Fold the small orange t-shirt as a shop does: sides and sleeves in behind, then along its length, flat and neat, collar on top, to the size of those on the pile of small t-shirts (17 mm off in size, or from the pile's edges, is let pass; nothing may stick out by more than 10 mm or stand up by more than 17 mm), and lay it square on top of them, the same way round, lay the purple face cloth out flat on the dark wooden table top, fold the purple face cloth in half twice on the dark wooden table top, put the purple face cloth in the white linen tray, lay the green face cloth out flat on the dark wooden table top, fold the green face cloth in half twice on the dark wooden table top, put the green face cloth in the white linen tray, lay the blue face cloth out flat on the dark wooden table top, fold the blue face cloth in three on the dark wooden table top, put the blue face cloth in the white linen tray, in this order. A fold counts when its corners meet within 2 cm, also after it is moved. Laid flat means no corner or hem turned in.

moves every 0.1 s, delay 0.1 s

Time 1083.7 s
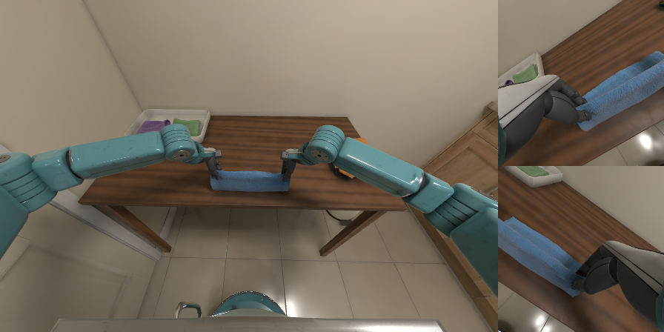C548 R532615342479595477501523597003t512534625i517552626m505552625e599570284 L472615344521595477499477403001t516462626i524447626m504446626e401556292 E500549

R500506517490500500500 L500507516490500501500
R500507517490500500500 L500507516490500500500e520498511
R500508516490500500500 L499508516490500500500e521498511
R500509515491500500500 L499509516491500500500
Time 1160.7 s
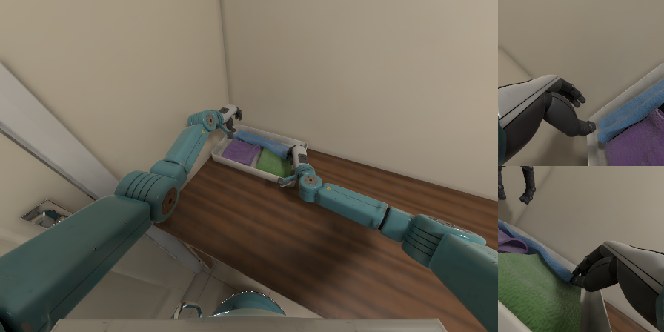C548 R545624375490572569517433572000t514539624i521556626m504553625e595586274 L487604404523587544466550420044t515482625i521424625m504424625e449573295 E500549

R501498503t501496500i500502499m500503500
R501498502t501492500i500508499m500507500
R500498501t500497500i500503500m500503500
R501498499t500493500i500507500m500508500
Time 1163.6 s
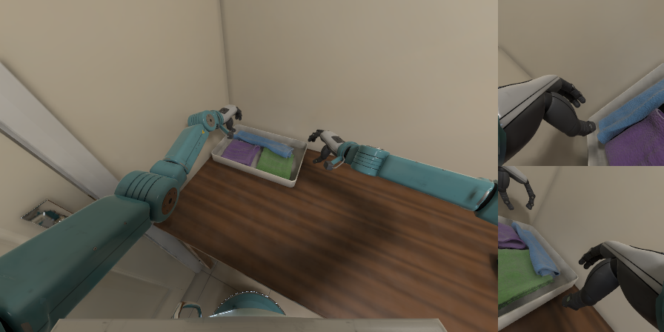C548 R566608365478590537492460591072t515503624i521590625m504590625e621555268 L487605404523587544466550420044t515482625i521424625m504424625e449573295 E500549

R525509495489490498500
R522508497492492498500e499465510
R517507498494494499500e496468511
R510504499e496480508
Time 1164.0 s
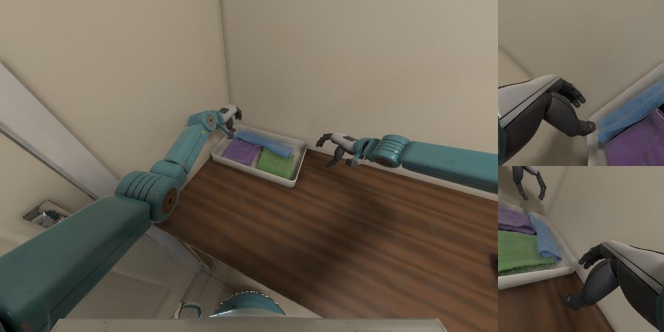C548 R575612363477595523478472593072t515503624i521590625m504590625e621542272 L487605404523587544466550420044t515482625i521424625m504424625e449573295 E500549

R504502500
hold
hold
hold
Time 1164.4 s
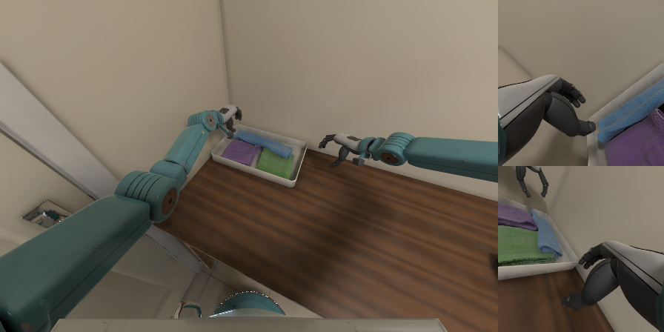C548 R577612363476595521477474594072t515503624i521590625m504590625e621539273 L487605404523587544466550420044t515482625i521424625m504424625e449573295 E500549

hold
hold
R500501499
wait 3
R498500501t500503500i500498500m500499500
R496499501501501500500t500508500i500495500m500498500
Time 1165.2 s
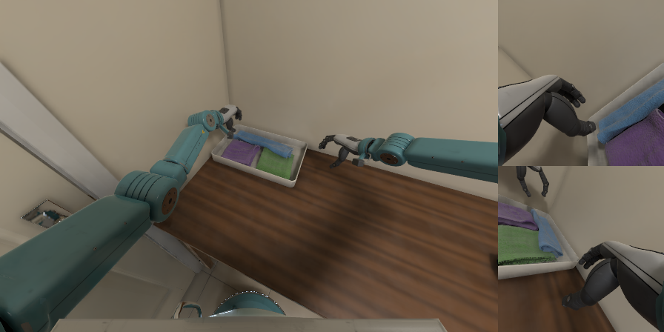C548 R577613362476595520477474594072t515503624i521590625m504590625e621540273 L487604404523587544466550420044t515482625i521424625m504424625e449573295 E500549

R492499504501503500500t500505500m500495500
R491498506502505500500t500505500i500496500m500498500
R488497510503506501500t500502500m500498500
R486497512504507502500t500505500i500495500m500495500
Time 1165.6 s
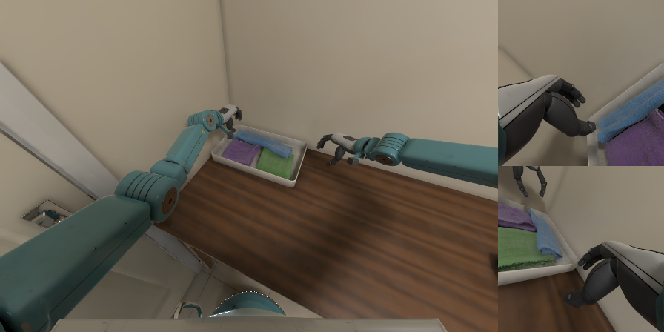C548 R574612364477595523480473594062t515509624i521585625m504587625e621545272 L487604404523587544466550420044t515482625i521424625m504424625e449573295 E500549

R483497513504508502500
R482498514505509502500t500504500i500495500m500495500
R482499515505510502500t500503500i500496500m500495500
R482500514505510502500i500498500m500499500
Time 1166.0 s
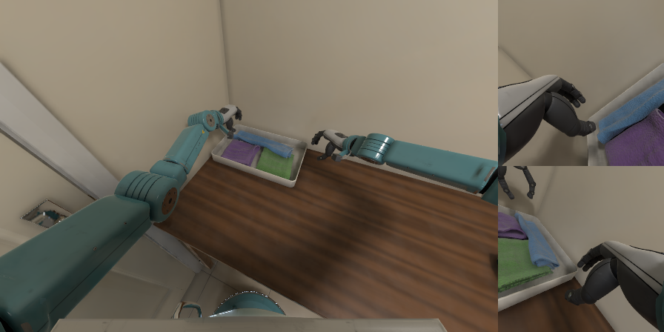C548 R567611371478592532494466594052t515514624i521580625m504581625e617556274 L487604404523587544466550420044t515482625i521424625m504424625e449573295 E500549

R482501514505511502500t500508500i500495500m500498500
R482504513506511502500t500503500m500495500
R483507512506510502500t500504500i500495500
R485510510505510501500t500503500i500496500m500495500
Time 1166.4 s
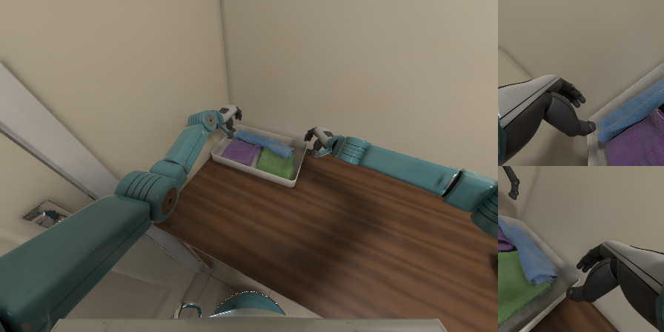C548 R559612377481589542509459591042t515519624i521575625m504577625e609565278 L487604404523587544466550420044t515482625i521424625m504424625e449573295 E500549

R489512507505510501500i500496500m500495500
R493513504505510502500t500504500m500495500e485517503
R497515502504509502500i500498500m500499500
R498515502504507501500t500501500m500499500
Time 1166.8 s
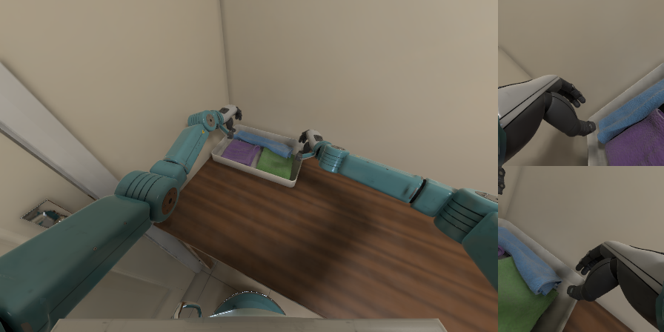C548 R556617380485585550523454586033t515523624i521570625m504571625e603573280 L488604404523587544466550420044t515482625i521424625m504424625e449573295 E500549

R499515501503506501500t500503500i500498500m500498500
R500512501503505501500t501509498i500494499m500496499
R500509500502504500500t499500500i500501500m500499500
R501506500501503500500t500497500m500501500
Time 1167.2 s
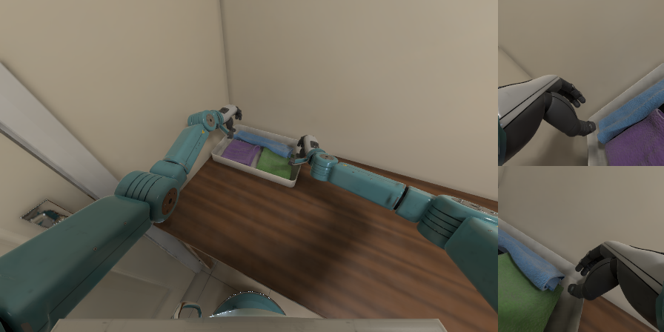C548 R555622380488583554530451582027t516526624i521567625m504569625e599577279 L487604404523587544466550420044t515482625i521424625m504424625e449573295 E500549

R500503500
hold
hold
hold
R500501501499500499500
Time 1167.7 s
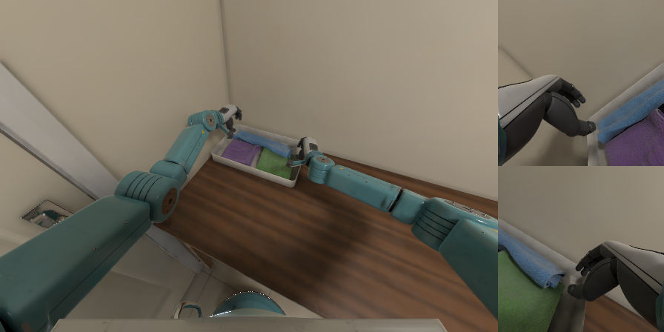C548 R556623380489583555532450581031t515523624i521570625m504570625e598578279 L487604404523587544466550420044t515482625i521424625m504424625e449573295 E500549

R500503502497502498500
R499505502495503497500
R499505502495503497500
R499505502496502497500
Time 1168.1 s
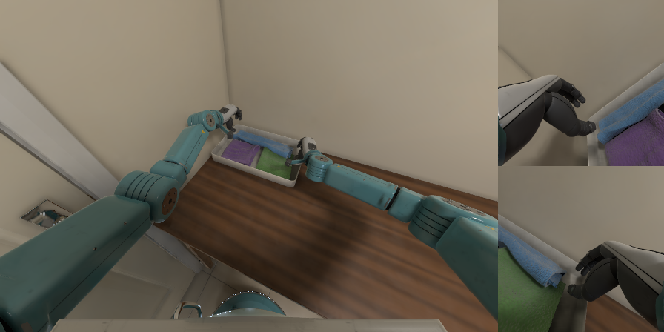C548 R556625381493585551533453582031t515523624i521570625m504570625e595578281 L487604404523587544466550420044t515482625i521424625m504424625e449573295 E500549

R500505501497501497500
R499505501499501498500
R499504502
R498503502
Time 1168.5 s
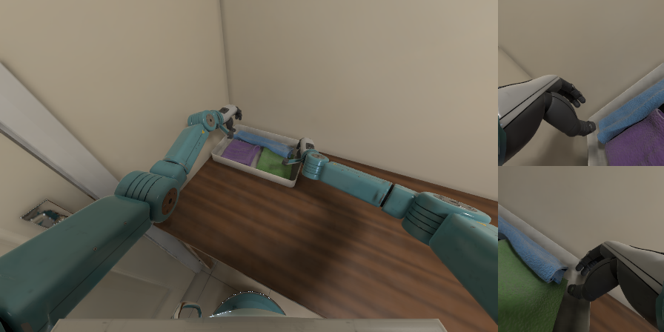C548 R556627381497587549533455583031t515523624i521570625m504570625e594578282 L487604404523587544466550420044t515482625i521424625m504424625e449573295 E500549

R498501501
R497499501
R497498501
R497497501
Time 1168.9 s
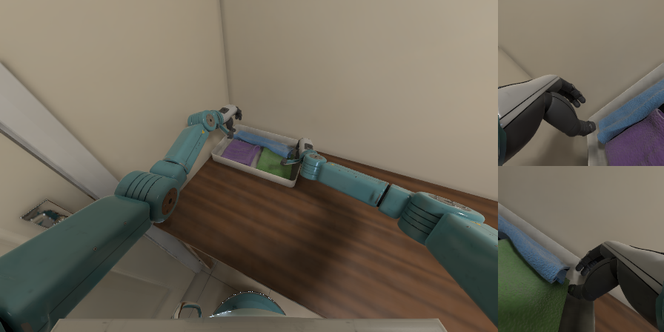C548 R555627382497587549533454583031t515523624i521570625m504570625e592578282 L487604404523587544466550420044t515482625i521424625m504424625e449573295 E500549

R498497501
R498496501
R498495501
R499495500
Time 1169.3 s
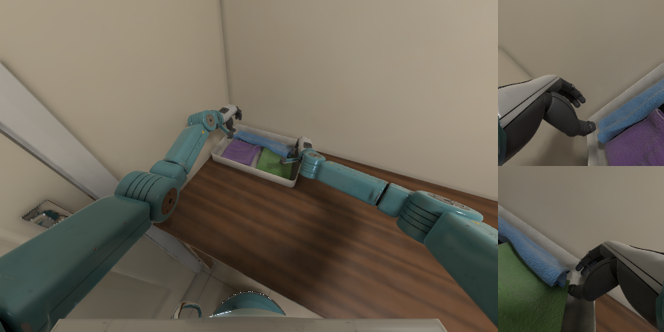C548 R554626382497587549533454583032t515523624i521570625m504570625e592578283 L487604404523587544466550420044t515482625i521424625m504424625e449573295 E500549

R500497500
R500499500
hold
hold
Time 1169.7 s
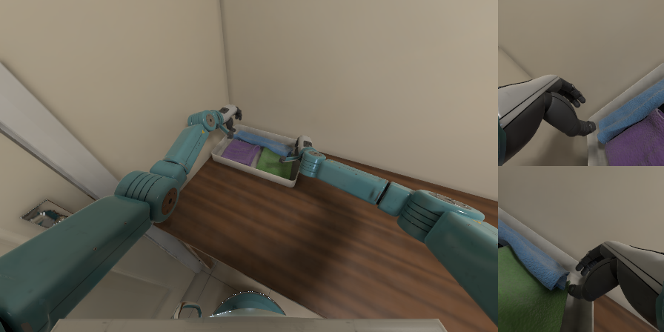C548 R553625382497587549533454583032t515523624i521570625m504570625e592578283 L487604404523587544466550420044t515482625i521424625m504424625e449573295 E500549

hold
R500500501
R500500502
R501500503
R501500503
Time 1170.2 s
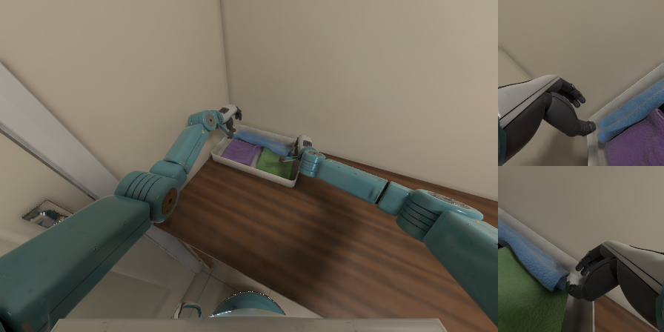C548 R553625383497587549533454583032t515523624i521570625m504570625e592578283 L487604404523587544466550420044t515482625i521424625m504424625e449573295 E500549

R501499503
R501499503
R501500503
hold
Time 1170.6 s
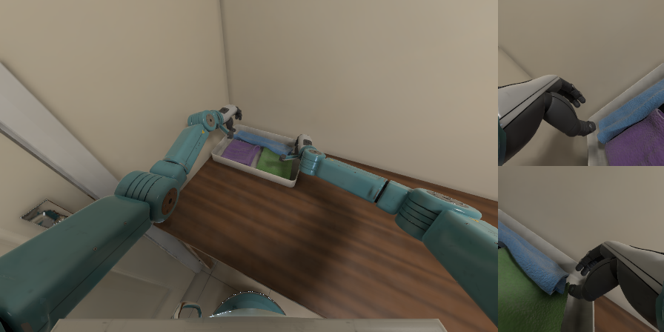C548 R554624384497587549533454583032t515523624i521570625m504570625e591577284 L487604404523587544466550420044t515482625i521424625m504424625e449573295 E500549

R500500502
R500500501
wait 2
R500501499
R500502499
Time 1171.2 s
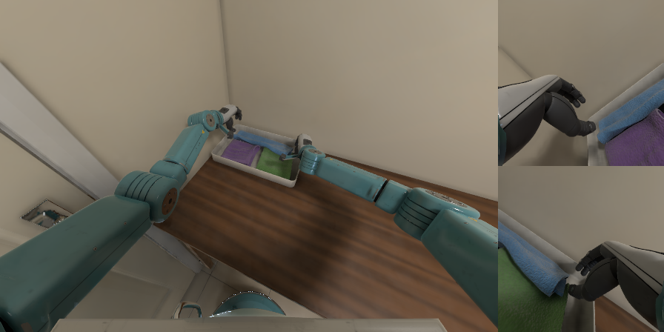C548 R554625385497587549533454583032t515523624i521570625m504570625e591577284 L487604404523587544466550420044t515482625i521424625m504424625e449573295 E500549

R499503498
R498503497
R498503496
R498503496
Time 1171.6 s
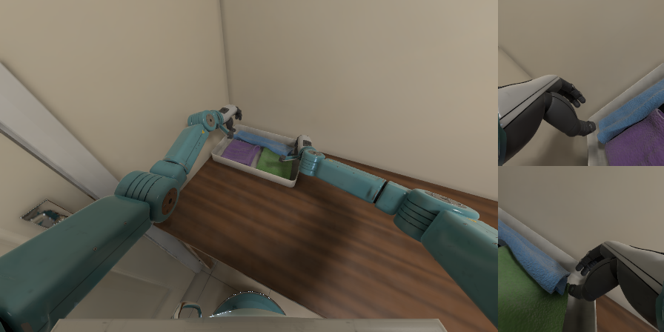C548 R554626384497587549533454583031t515523624i521570625m504570625e591578284 L487604404523587544466550420044t515482625i521424625m504424625e449573295 E500549

R498502497
R499501498
hold
hold
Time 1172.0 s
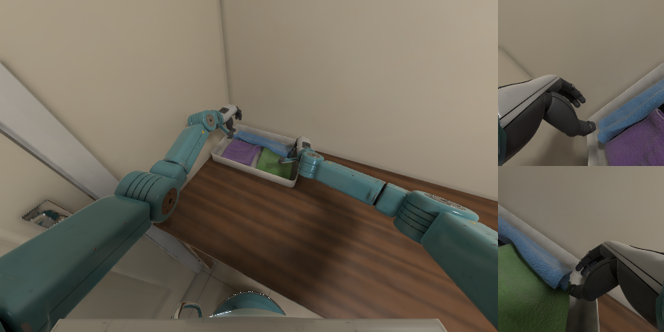C548 R553626383497587549533454583031t515524624i521570625m504570625e591579283 L487604404523587544466550420044t515482625i521424625m504424625e449573295 E500549

R500500500
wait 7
R499501498t500504500i500498500m500499500e502497501
R499501497t500502500i500499500m500498500
R499501497t500504500i500496500m500495500
R499501497t500503500i500496500m500495500
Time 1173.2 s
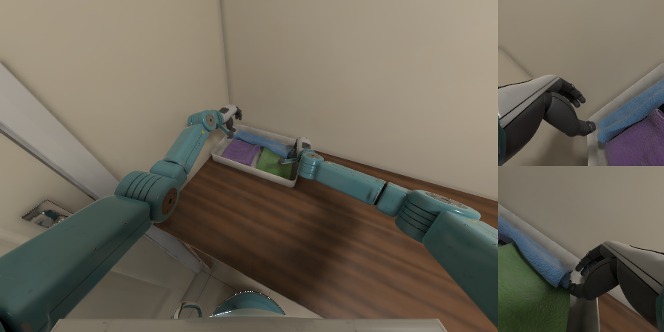C548 R553626382497587549533454583028t515526624i521569625m504569625e592578283 L487604404523587544466550420044t515482625i521424625m504424625e449573295 E500549

R499501496t500503500i500496500m500495500
R500501497t500503500i500496500m500495500
R499502497t500505500i500496500m500495500
Rt499503500i500496500m500495500
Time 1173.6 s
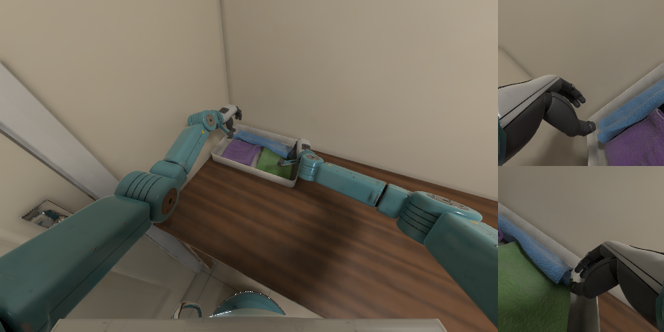C548 R552627381497587549533454583019t516529624i521564625m504563625e592578283 L487604404523587544466550420044t515482625i521424625m504424625e449573295 E500549

R499501498t499503500i500496500m500496500
Rt500503500i500496500
Ri500495500m500495500
Rt500503500i500495500m500495500
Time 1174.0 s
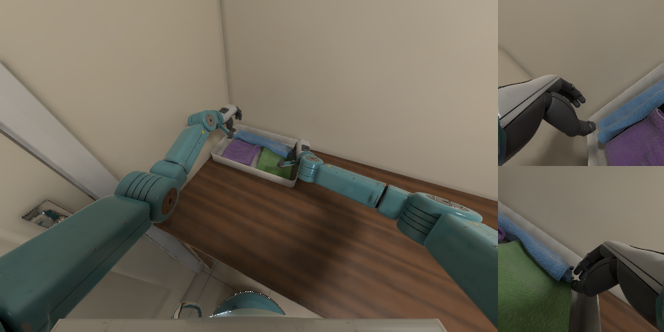C548 R552627380497587549533454583009t515534624i521559625m504557625e592579282 L487604404523587544466550420044t515482625i521424625m504424625e449573295 E500549

Rt500503500i500495500m500495500
Rt500503501i500495500m500495500
Rt500503501i500495500m500495500
Rt500504500i500495499m500495500
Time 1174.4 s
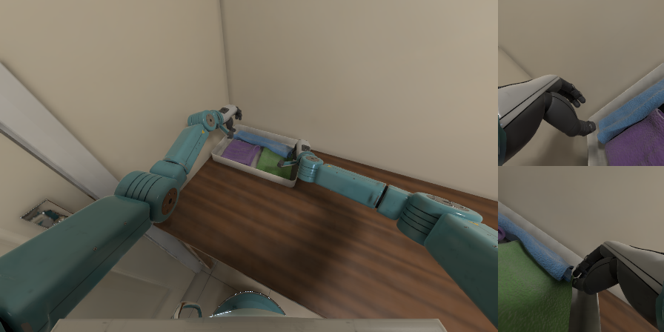C548 R552627380497587549533454583000t515537625i521553626m504551626e592579282 L487604404523587544466550420044t515482625i521424625m504424625e449573295 E500549

Rt500506500i500494499
Rt500507500
Rt500507499
Rm500498499
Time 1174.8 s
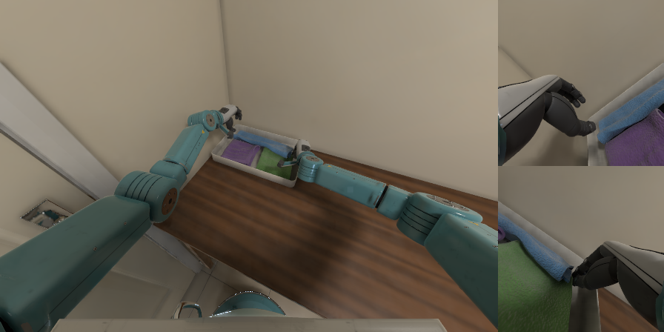C548 R552627380497587549533454583000t515540626i521549625m504548626e592579282 L487604404523587544466550420044t515482625i521424625m504424625e449573295 E500549

Rt501510496i499495498m500496498
Rt502515494i499491496m500495497
Rt502517494i499490496m501494497
Rm501495497
hold
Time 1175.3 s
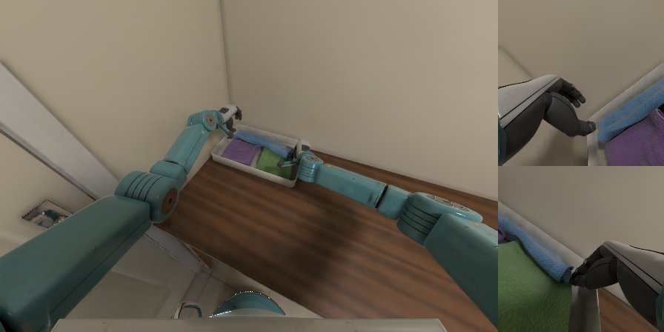C548 R552627380497587549533454583000t514541625i522547624m504546625e592579282 L487604404523587544466550420044t515482625i521424625m504424625e449573295 E500549

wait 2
R501500501
R501500503
R502500504
R502499503
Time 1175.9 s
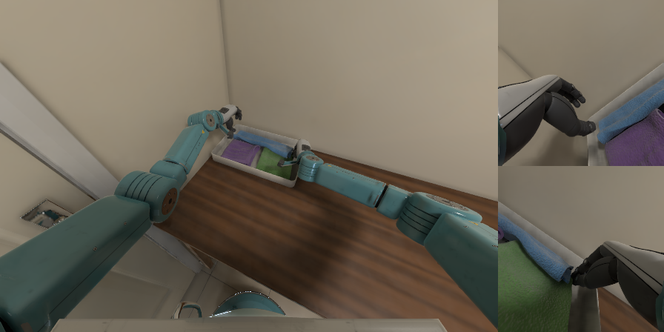C548 R552627381497587549533454583000t514541625i522547625m504547625e592579283 L487604404523587544466550420044t515482625i521424625m504424625e449573295 E500549

R502499503
hold
hold
hold
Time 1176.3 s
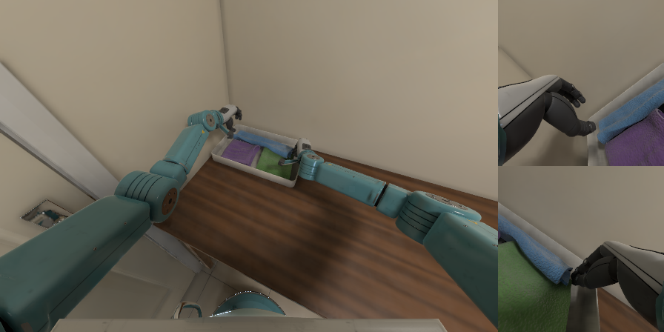C548 R553627382497587549533454583000t514541625i522547625m504547625e592578283 L487604404523587544466550420044t515482625i521424625m504424625e449573295 E500549

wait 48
R502500501
R504499501t502513495i498494497m500497498
R506498502t502503498i499502500m500505500
R505496502t501502499i500503501m500504500
R504495501t501496500i500505500m500510501
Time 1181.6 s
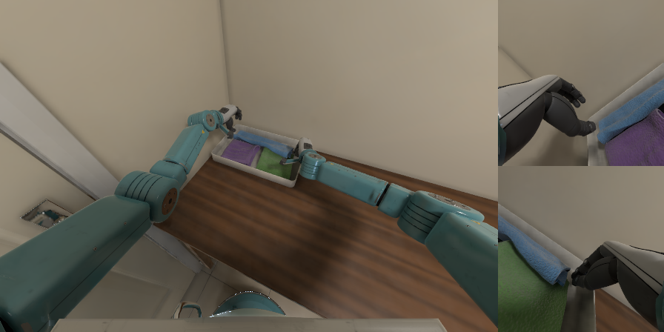C548 R555627382497587549533454583000t514540625i521548625m504549625e592578283 L487604404523587544466550420044t515482625i521424625m504424625e449573295 E500549

R502493499t501501500i500507502m500503500
R501493496t501496500i500509501m500506500
R498494492t501499500i500504500m500501500
R495496488t501494500i500506499m500506500
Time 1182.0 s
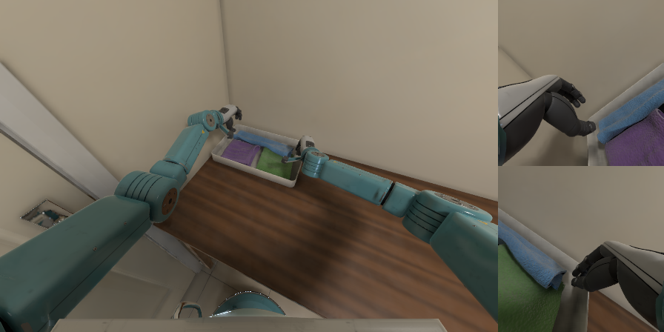C548 R555624381497587549533454583003t515538625i522556626m504556625e594577282 L487604404523587544466550420044t515482625i521424625m504424625e449573295 E500549

R493497484t500499500i500501500m500501500
R492498481t500494500i500506500m500505500
R491499480t500498500i500501500m500501500
R492500481t500493500i500506500m500506500e505501495
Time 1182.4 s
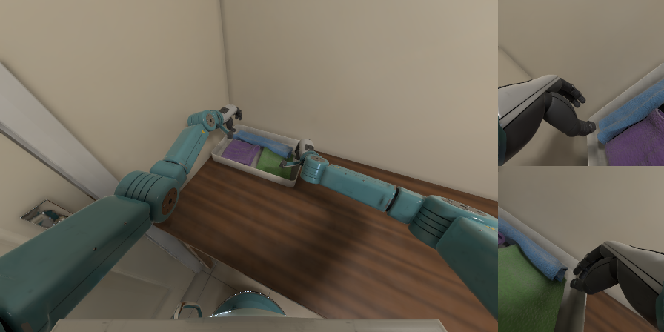C548 R552623374497587549533454583011t515534625i522560626m504560626e597578280 L487604404523587544466550420044t515482625i521424625m504424625e449573295 E500549

R493501484t500490500i500510500m500511500
R495502488t500490500i500511500m500511500
R496503492
R498502496
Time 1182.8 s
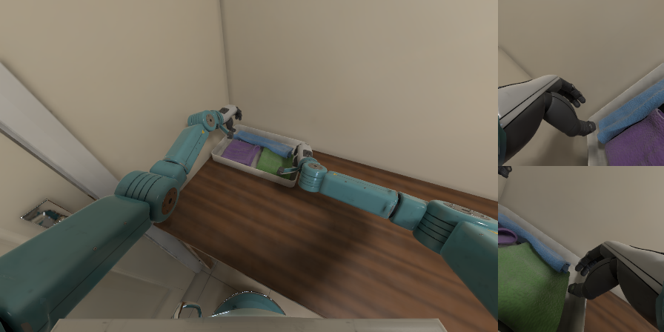C548 R549623368497587549533454583033t515523625i522571626m504571626e598579278 L487604404523587544466550420044t515482625i521424625m504424625e449573295 E500549

R499501499
hold
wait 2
R501500499
R502501498
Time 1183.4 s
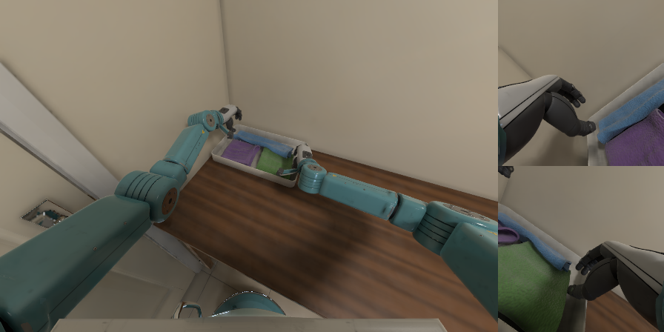C548 R549624367497587549533454583035t515522625i522572626m504572626e598580277 L487604404523587544466550420044t515482625i521424625m504424625e449573295 E500549

R503503498
R502505499
R502506499
R500506499
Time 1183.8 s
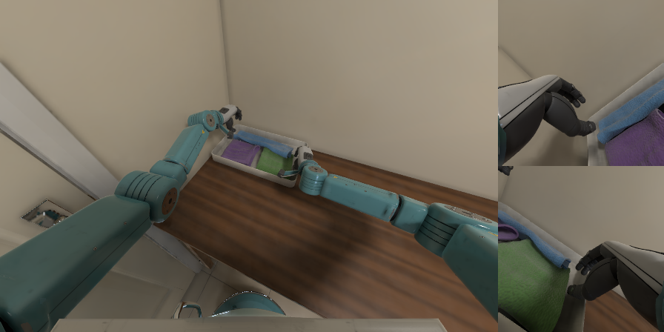C548 R550625367497587549533455583035t515522625i522572626m504572626e599580277 L487604404523587544466550420044t515482625i521424625m504424625e449573295 E500549

R500506500
R499504502
R498502503
R497500504
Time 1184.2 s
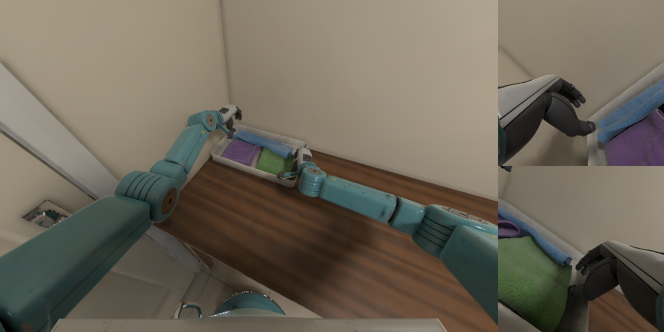C548 R550627367497587549533454583035t515522625i522572626m504572626e598581277 L487604404523587544466550420044t515482625i521424625m504424625e449573295 E500549

R498500505
R499500506
R499499506
R498499506
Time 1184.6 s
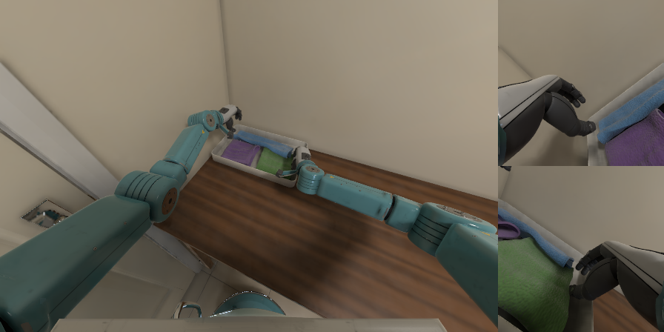C548 R549627370497587549533455583035t515522625i522572626m504572626e596581278 L487604404523587544466550420044t515482625i521424625m504424625e449573295 E500549

R499499506
R499499506
R499499506
R499500506
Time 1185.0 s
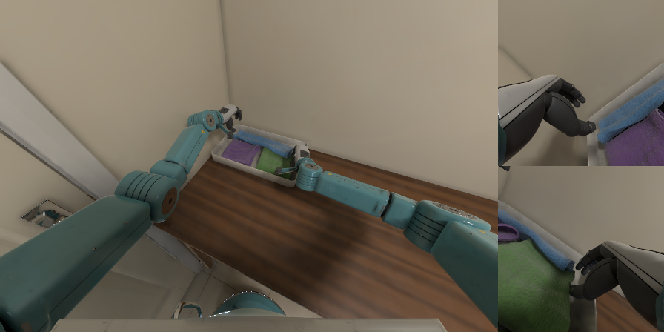C548 R549627372497587549533455583035t515522625i522572626m504572626e595581279 L487604404523587544466550420044t515482625i521424625m504424625e449573295 E500549

R499499506
R500499506
R500499504
R500500502
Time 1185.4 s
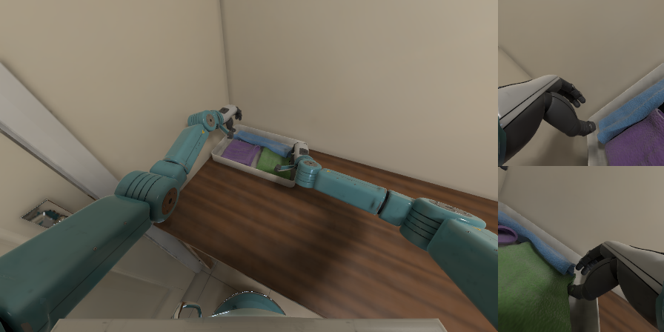C548 R549626374497587549533454583035t515522625i522572626m504572626e593580280 L487604404523587544466550420044t515482625i521424625m504424625e449573295 E500549

hold
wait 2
R500499500e502496502
R500497500
R500495500
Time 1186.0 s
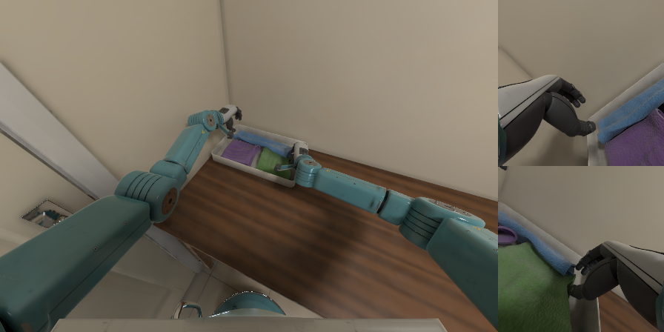C548 R548626375497587549533454583035t515522625i522572626m504572626e594579281 L488604404523587544466550420044t515482625i521424625m504424625e449573295 E500549

R500493500
R500492500
R500493500
R500494500
